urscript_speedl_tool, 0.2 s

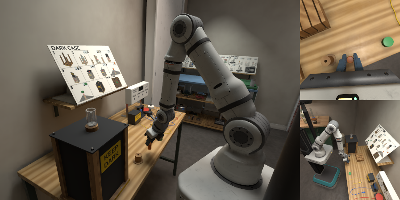R 17 513 735, -31 90 30, 69 0 72, 20. Base. Camera 586, 1 34 94, 100 -4 0

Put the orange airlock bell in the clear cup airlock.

speedl(in_tool([0.102, -0.111, -0.204, 0.08, -0.01, -0.25]), a=5)
rq_move(234)
set_base([0.000, 0.000, 0.00])
